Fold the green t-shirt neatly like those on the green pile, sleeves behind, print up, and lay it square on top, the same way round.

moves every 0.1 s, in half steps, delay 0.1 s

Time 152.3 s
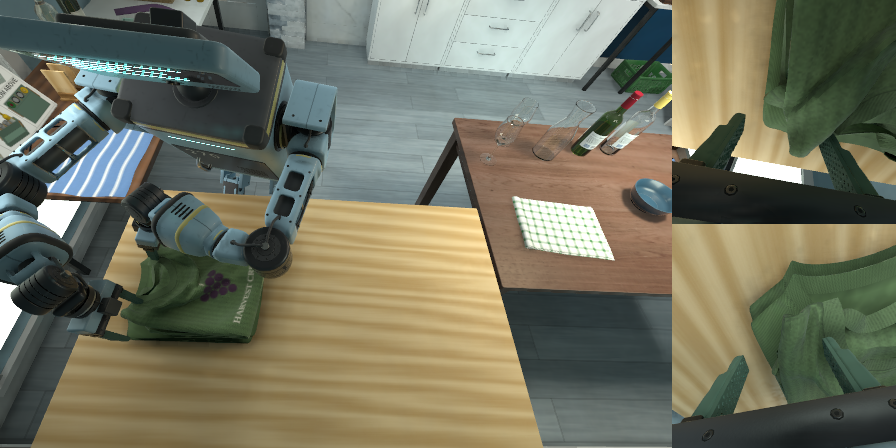C559 R391704297527596499502500600080e327652357 L392704350476597501498500400080e477652322

R498514486 L500514512
R500506484 L500506516
R499502482 L499502520
R497500478 L499502522
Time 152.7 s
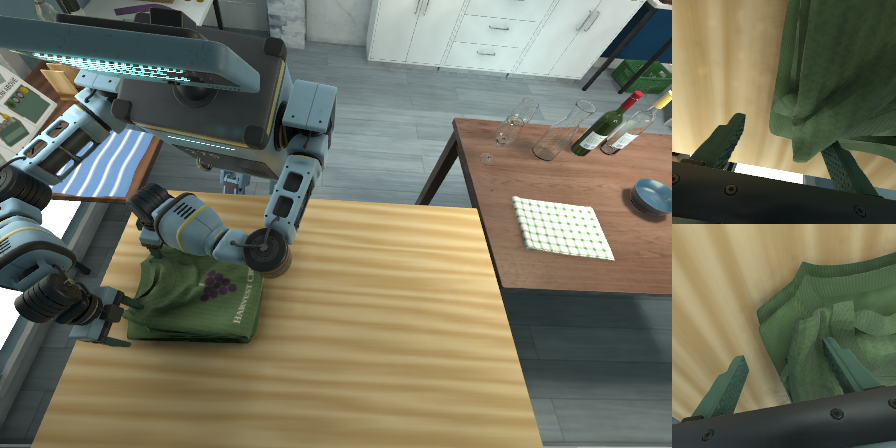C559 R390706294526597500502500600080e329653355 L392706353476597501498500400080e476654323

R496500476 L499502522
R498502476 L499502522
R496502476 L498502525
R496502476 L498502525
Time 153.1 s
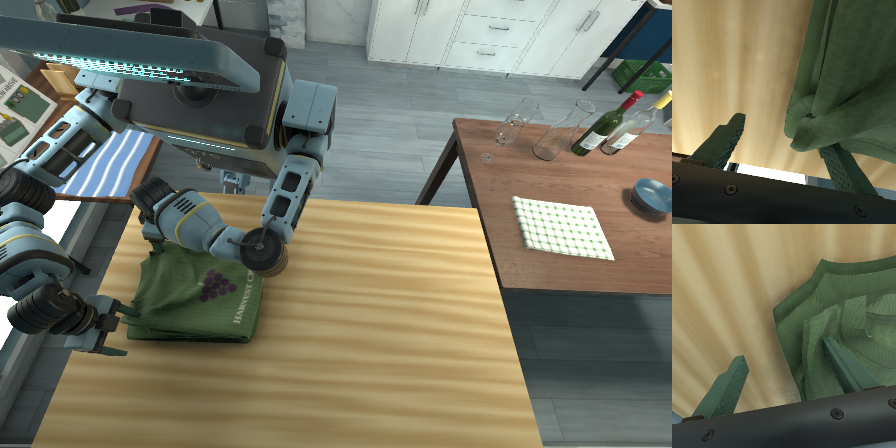C559 R390707289526597500502500600080e333653353 L391706358476597501498500400080e474654323

R496502476 L498502525
R496502476 L499502522
R498500476 L499500522
R498494476 L500496524
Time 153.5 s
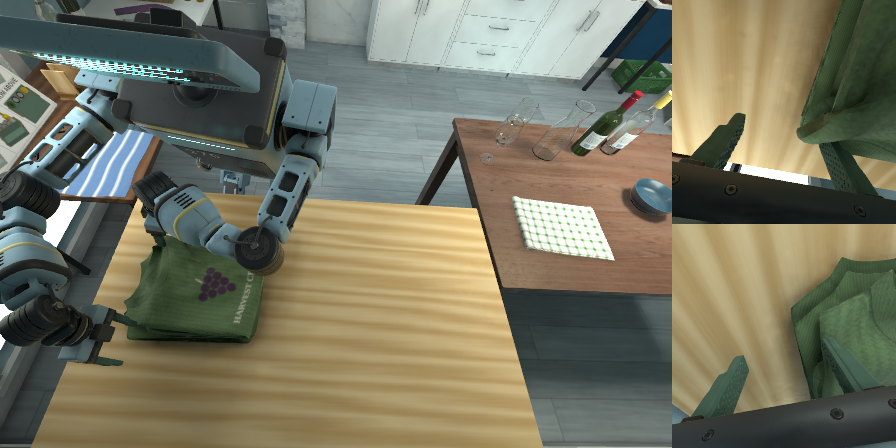C559 R389707284526597500502500600080e337653351 L391707363476597500498500400080e472655324

R501488478 L500490524
R500482486 L498480514
R499474494500500498500 L499474506
R494466501499500496500 L496466499
